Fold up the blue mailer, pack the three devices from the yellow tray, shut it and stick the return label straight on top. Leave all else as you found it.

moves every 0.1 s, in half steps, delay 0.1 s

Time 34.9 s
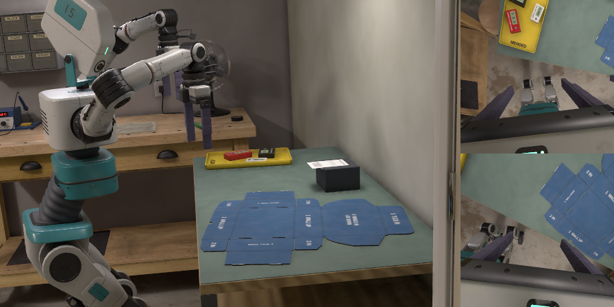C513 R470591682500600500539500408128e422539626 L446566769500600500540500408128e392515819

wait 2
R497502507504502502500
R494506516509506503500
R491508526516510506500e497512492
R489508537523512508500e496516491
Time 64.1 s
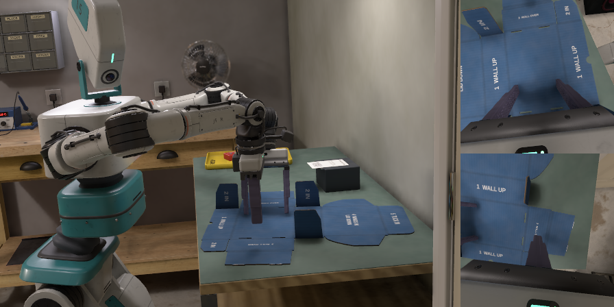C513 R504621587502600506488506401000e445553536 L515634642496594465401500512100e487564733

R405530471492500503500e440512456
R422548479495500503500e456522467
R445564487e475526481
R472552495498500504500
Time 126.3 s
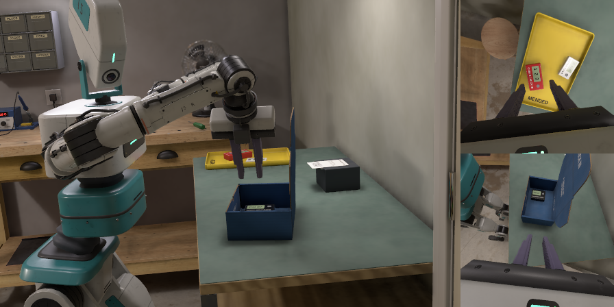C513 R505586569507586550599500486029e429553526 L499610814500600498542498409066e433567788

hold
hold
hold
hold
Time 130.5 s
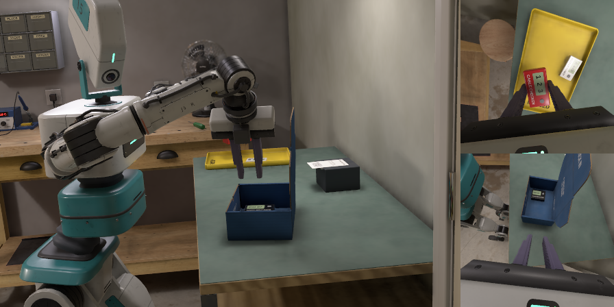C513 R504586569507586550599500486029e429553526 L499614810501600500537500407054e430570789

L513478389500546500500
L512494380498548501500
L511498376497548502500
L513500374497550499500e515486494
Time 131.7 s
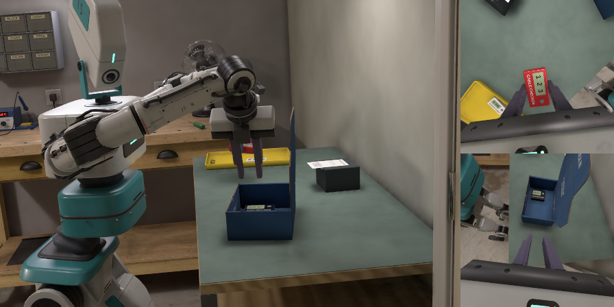C513 R504586569507586550599500486029e430553526 L506609732500600501433501425054e448559781

L514498376497550499500e568466443
L514500376497550499500e568472436
L514500376499548498500e568474426
L512498377499548498500e565480421
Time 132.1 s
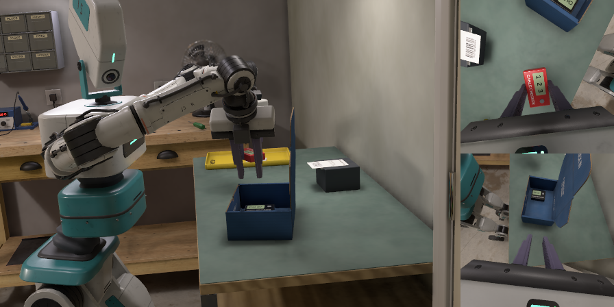C513 R504586569507586550599500486029e429553526 L508609705500600501411500455054e463551767

L512498377497550499500e560484415
L512500377498550501500e557488407
L513500379499546498500e551490401
L511500378499540498500e542494398
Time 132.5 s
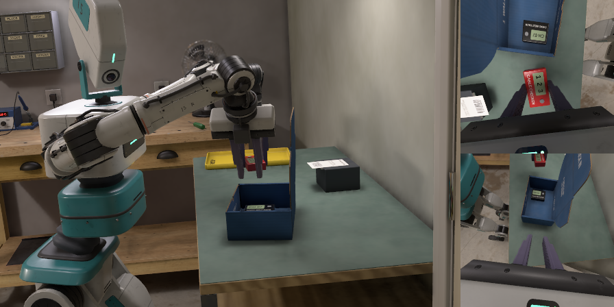C513 R505586569507586550599500486029e429553526 L510609677499600501400499492054e477547747

L505500377499534498500e533496397
L498502377499522498500e525498395
L492504379499510498500e516500394
L487506380e508502392
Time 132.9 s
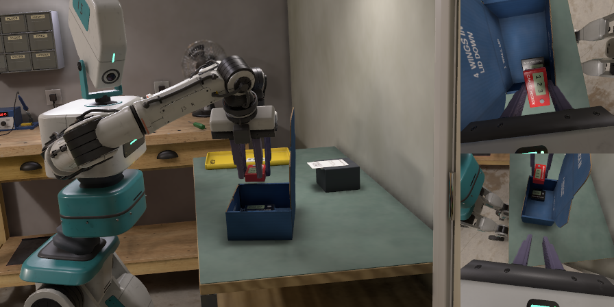C513 R504586569507586550599500486029e429553526 L510610650500600501401500514054e484546723

L487506380e499504389
L487504380e489508386
L488504387e481512389
L493502430e485508433
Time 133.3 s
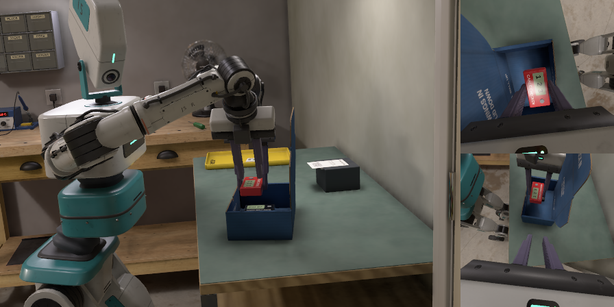C513 R504586569507586550599500486029e430553526 L506611623500600501401499515054e484547697

hold
L504498502
hold
hold
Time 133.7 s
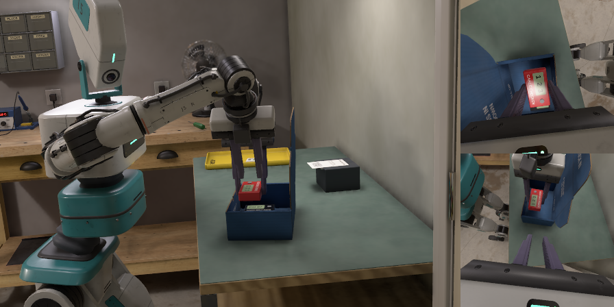C513 R505586570507586550599500486029e430553526 L505612618500600500401500514054e481548689

hold
L501530502
L501562502
L501576502
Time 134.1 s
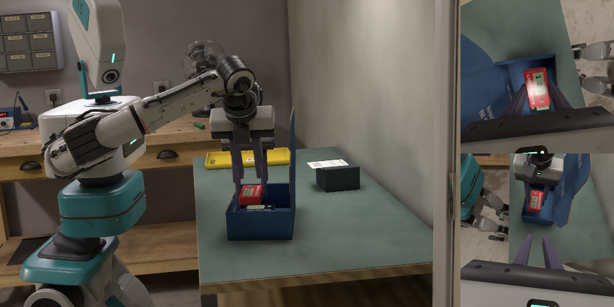C513 R504586569507586550599500486029e429553526 L505616618500600500401500514054e482549689

L500570500e508528502
L497552499
L500534500
L501526502
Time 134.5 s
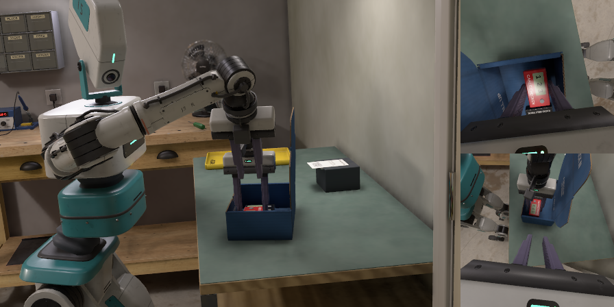C513 R504586569507586550599500486029e429553526 L505630618500600500401500514054e484556690

L500524500500500500510
L500514500500500500507
hold
L500500500
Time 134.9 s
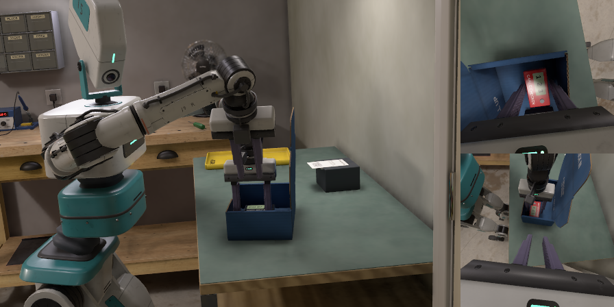C513 R504586569507586550599500486029e430553526 L505634618500600500401500514064e485559690

hold
hold
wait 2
L500452500
L500402500e488452501
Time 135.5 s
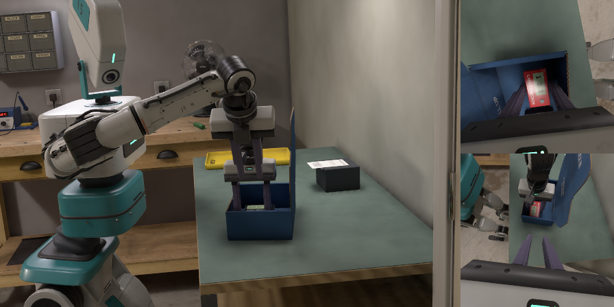C513 R504586569507586550599500486029e430553526 L505634618500600500401500514061e485559690

L500384507e485442503
L501394519e486448512
L508432558e500464553
L513474596e512480594
